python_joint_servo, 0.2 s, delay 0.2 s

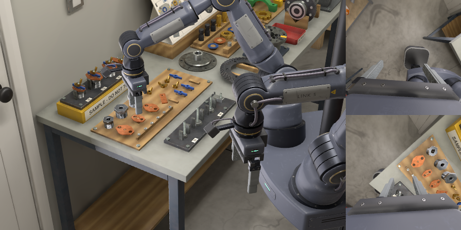R joints -6 31 -11 83 -16 67 -7, 519 -268 160, -1 1 -100, 17 -99 -1, 50. L joints 1 -5 5 99 -19 87 6, 342 286 309, 0 0 -100, 0 -100 0, 110. Torso joints 520. Base. Camera 718 1267 1210, -17 -80 -58, -98 21 -1
right.servo_j([-0.099, 0.541, -0.184, 1.443, -0.272, 1.162, -0.116])
right.gripper.move(0.050)
left.servo_j([0.017, -0.087, 0.096, 1.735, -0.340, 1.525, 0.099])
left.gripper.move(0.110)
torso.move(0.520)
base.move(0.000, 0.000, 0.000)

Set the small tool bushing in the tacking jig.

right.servo_j([0.101, 0.751, -0.168, 1.136, -0.242, 1.189, -0.371])
left.servo_j([0.017, -0.088, 0.096, 1.735, -0.340, 1.526, 0.099])
